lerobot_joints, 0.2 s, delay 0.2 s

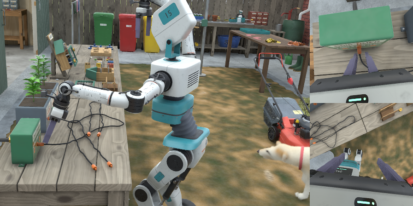R joints 169 13 -135 64 -19 115 -145, 342 -148 469, 0 0 -100, 0 -100 0, 128. L joints 101 101 -92 83 81 -77 17, 362 715 75, 30 21 -93, 57 -82 0, 30. Torso joints 301. Base. Camera -698 1882 775, 39 -86 -31, -90 -43 6
{"right_j1.pos": 168.8, "right_j2.pos": 12.7, "right_j3.pos": -135.2, "right_j4.pos": 64.2, "right_j5.pos": -18.7, "right_j6.pos": 115.4, "right_j7.pos": -144.6, "right_grip.pos": 100, "left_j1.pos": 100.5, "left_j2.pos": 101.3, "left_j3.pos": -92.2, "left_j4.pos": 83.2, "left_j5.pos": 80.8, "left_j6.pos": -77.4, "left_j7.pos": 16.5, "left_grip.pos": 24, "t1.pos": 300.9, "forward.pos": 0.0, "left.pos": 0.0, "turn_left.pos": 0.0}

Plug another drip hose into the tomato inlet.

{"right_j1.pos": 168.8, "right_j2.pos": 12.6, "right_j3.pos": -135.2, "right_j4.pos": 64.1, "right_j5.pos": -18.7, "right_j6.pos": 115.4, "right_j7.pos": -144.6, "right_grip.pos": 100, "left_j1.pos": 103.2, "left_j2.pos": 102.8, "left_j3.pos": -90.8, "left_j4.pos": 107.3, "left_j5.pos": 72.1, "left_j6.pos": -93.0, "left_j7.pos": 61.6, "left_grip.pos": 24, "t1.pos": 300.8, "forward.pos": -0.1, "left.pos": -0.1, "turn_left.pos": 0.0}
